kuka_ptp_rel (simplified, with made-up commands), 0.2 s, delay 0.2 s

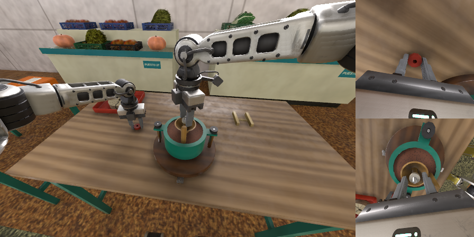R joints 113 12 -108 89 -67 79 135, 435 -4 168, 0 0 -100, -90 -43 0, 38. L joints 87 37 -103 73 -88 75 47, 536 235 16, 0 0 -100, 18 -98 0, 34. Torso joints 378. Base. Head 3 41. Camera 124 5 440, 75 5 -66, 6 -100 0

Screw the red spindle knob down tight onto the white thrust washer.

R: PTP_REL {A1 0.67, A2 0.07, A3 0.51, A4 -0.28, A5 0.62, A6 0.83, A7 -0.23}
R: GRIP(39.7)
L: PTP_REL {A1 0.80, A2 0.28, A3 0.24, A4 0.53, A5 0.29, A6 0.84, A7 2.40}
L: GRIP(0.0)
